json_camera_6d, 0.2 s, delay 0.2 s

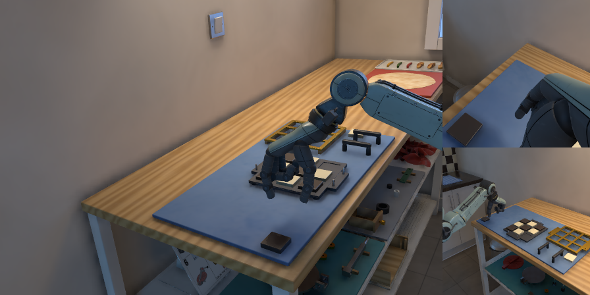R 145 100 936, 0 99 12, -87 -6 49, 37, tips 19 18 149, 19 95 150, 8 52 90, -13 49 79. Camera 559, -9 -92 -39
{"arm": {"position": [0.145, 0.100, 0.936], "rotation": [-0.497, 0.110, -0.861, -0.868, -0.059, 0.494], "gripper": 0.037, "thumb": [0.019, 0.018, 0.149], "index": [0.019, 0.095, 0.150], "middle": [0.008, 0.052, 0.090], "ring": [-0.013, 0.049, 0.079]}}

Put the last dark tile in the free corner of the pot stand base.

{"arm": {"position": [0.115, 0.147, 0.878], "rotation": [-0.580, 0.070, -0.811, -0.810, -0.156, 0.566], "gripper": 0.037, "thumb": [0.019, 0.017, 0.149], "index": [0.019, 0.095, 0.150], "middle": [0.008, 0.052, 0.090], "ring": [-0.013, 0.049, 0.079]}}
